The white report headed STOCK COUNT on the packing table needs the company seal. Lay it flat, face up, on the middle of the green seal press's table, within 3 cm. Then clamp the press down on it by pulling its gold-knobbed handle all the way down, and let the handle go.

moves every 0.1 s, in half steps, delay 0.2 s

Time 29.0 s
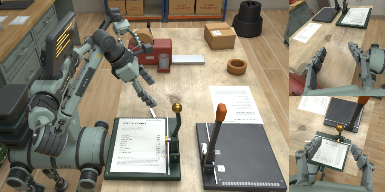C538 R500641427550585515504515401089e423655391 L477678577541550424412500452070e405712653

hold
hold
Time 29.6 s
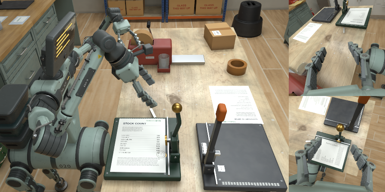C538 R500641427550585516504516401090e423655390 L477678577541550424412500452070e405712653

hold
hold
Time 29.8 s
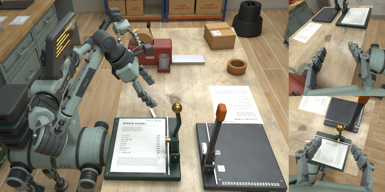C538 R500641427550585516504516401090e423655390 L477678577541550424412500452070e405712653

done
